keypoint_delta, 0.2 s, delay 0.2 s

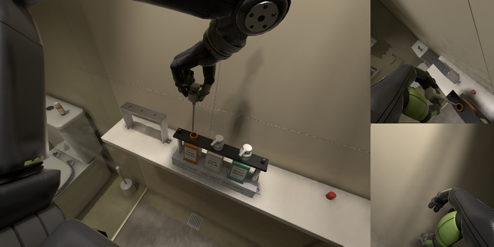R 324 -154 223, 6 96 26, 25 -26 93, 52, tips 15 13 124, 24 81 126, 6 80 125, -10 40 66, -21 39 59. L 21 226 345, -1 100 0, 77 1 -63, 23, tips 14 -27 124, 24 -65 125, 6 -64 125, -10 -42 56, -22 -42 51. Base. Head 25 44. Camera 536, 0 69 72, 100 0 0

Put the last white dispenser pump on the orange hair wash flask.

R498500501499501496501498505t500500500m500500500l499500500 L504502497491500510512501489t502486496i499508497m500504498r500500500l500500500 B500500500 E499500
